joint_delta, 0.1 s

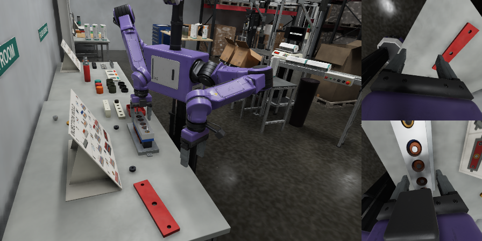R joints 147 -9 48 117 -21 -44 24, 331 33 117, 1 1 -100, 87 -50 1, 72. L joints 140 73 35 98 -47 -99 -48, 475 448 155, -2 0 -100, 100 -9 -2, 77. Torso joints 781. Base. Camera 1070 808 635, -73 -52 -44, -61 79 8

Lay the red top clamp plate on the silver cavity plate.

R545603477559505455465500 L346347554356532622352500 B500500500
